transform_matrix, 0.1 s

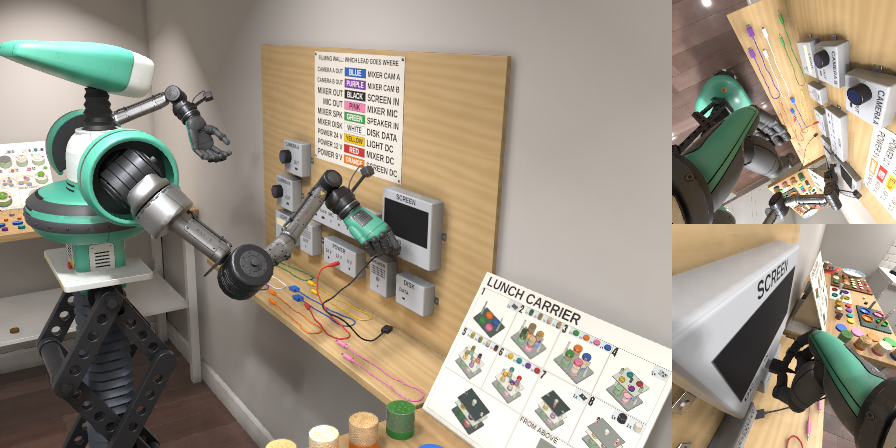R 575 -330 223, 48 -2 -88, 1 -100 3, 7, tips 18 32 106, 18 62 109, 6 45 62, -10 43 56, -23 42 51. L 405 253 408, 35 -91 -21, -10 -25 96, 20, tips 15 -29 124, 21 -64 125, 4 -65 125, -12 -65 122, -28 -67 109. Base. Camera -320 -1573 737, 49 82 -28, 86 -51 1
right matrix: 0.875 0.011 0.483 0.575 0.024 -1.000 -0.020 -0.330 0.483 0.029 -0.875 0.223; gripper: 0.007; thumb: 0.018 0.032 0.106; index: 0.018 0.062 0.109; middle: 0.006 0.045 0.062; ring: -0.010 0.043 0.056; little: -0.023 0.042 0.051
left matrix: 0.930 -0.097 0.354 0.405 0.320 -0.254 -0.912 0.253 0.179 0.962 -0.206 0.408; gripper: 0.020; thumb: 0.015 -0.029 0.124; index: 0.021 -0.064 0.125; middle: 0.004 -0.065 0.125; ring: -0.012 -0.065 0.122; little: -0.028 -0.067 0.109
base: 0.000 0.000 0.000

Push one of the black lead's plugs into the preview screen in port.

right matrix: 0.874 -0.015 0.485 0.581 0.007 -0.999 -0.045 -0.331 0.485 0.043 -0.873 0.223; gripper: 0.000; thumb: 0.021 0.055 0.093; index: 0.023 0.039 0.092; little: -0.021 0.042 0.050
left matrix: 0.931 -0.096 0.354 0.406 0.320 -0.254 -0.912 0.253 0.177 0.962 -0.206 0.408
